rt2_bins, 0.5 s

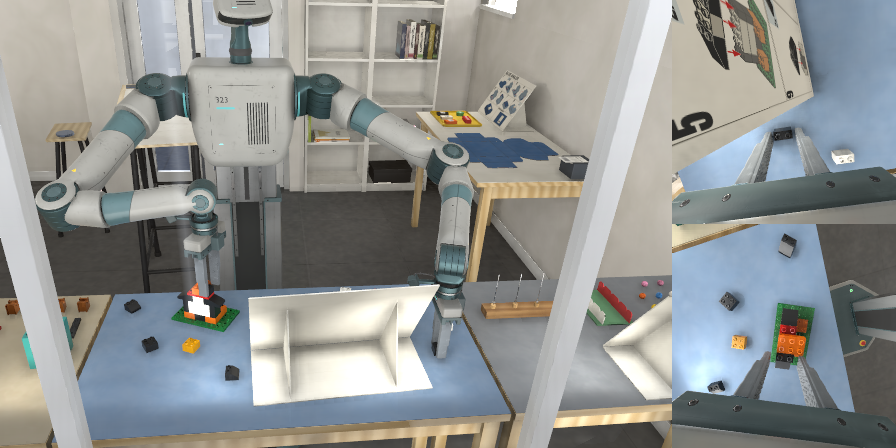R 452 -103 117, 0 0 -100, -89 45 0, 49. L 643 477 17, 0 0 -100, -100 8 0, 42. Base. Camera 1714 17 934, -88 15 -45, 15 99 3

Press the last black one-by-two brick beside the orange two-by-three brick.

0 174 63 135 128 128 123 151 127 128 128 128 127 128 255 128 128 128
